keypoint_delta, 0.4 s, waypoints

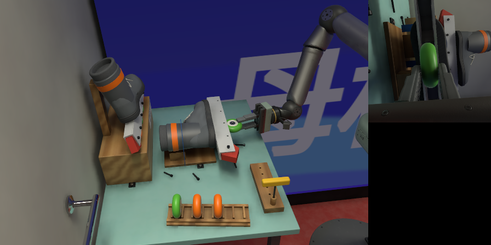R 154 738 993, -95 -1 -32, 1 -100 1, 24. Base. Camera 833, -4 58 81, 100 7 0

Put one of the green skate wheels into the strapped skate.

R473500499500477500499524500 B500500500
